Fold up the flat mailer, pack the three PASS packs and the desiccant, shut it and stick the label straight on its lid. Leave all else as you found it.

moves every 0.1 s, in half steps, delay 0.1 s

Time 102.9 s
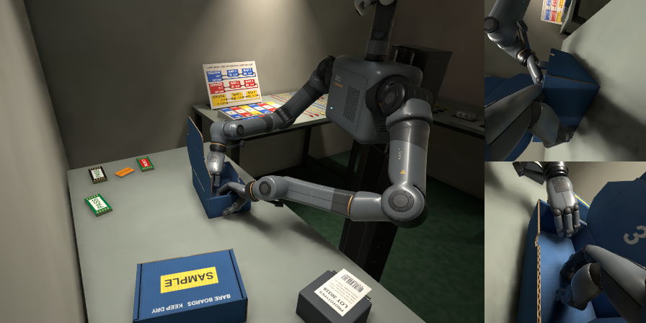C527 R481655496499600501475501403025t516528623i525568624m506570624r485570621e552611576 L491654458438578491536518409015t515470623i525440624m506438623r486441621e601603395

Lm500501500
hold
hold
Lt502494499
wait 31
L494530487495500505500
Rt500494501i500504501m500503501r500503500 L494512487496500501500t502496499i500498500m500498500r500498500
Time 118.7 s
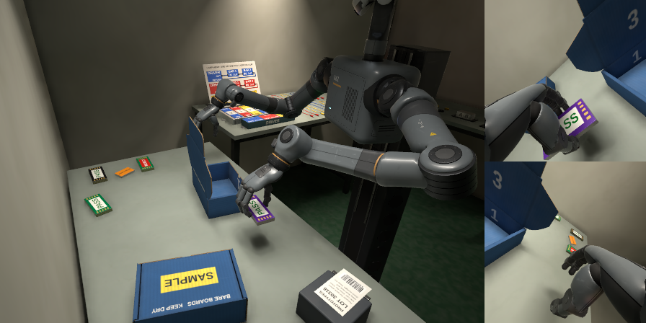C527 R465625555501600502407501464061t517508623i527585624m506585624r484585621e565605599 L513627429501600498592500539050t517490624i526423624m506423625r485423621e602570377

L457500600500502500500e406558555
L457500600e409548562
L458502598500502500500e414538567
L458502598e419528572
L459500599502502500500e425520577
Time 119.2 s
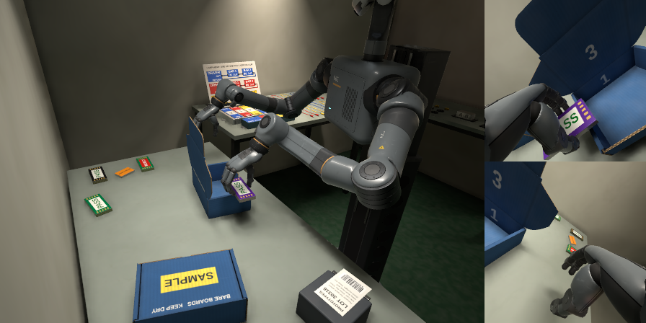C527 R465625555501600502407501464061t517508623i527585624m506585624r484585621e565606599 L501628456501600498593500538050t517490624i526423624m506423625r485423621e576585392

L459500601502504500500
L460500597
L461500591
L471498568
L483498540500502502500
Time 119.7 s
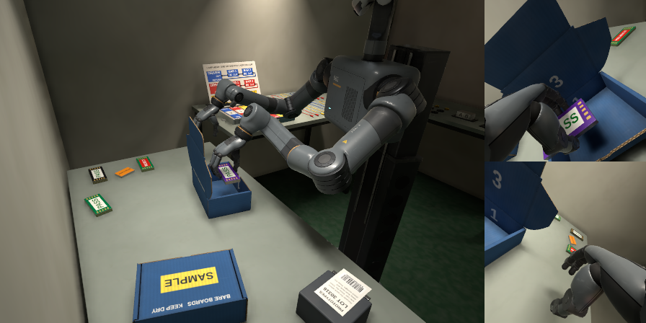C527 R465625555501600502407501464061t517508623i527585624m506585624r484585621e565606599 L489628482501600499593499536050t517490624i526423624m506423625r485423621e558589414

L494500513
hold
hold
hold
hold
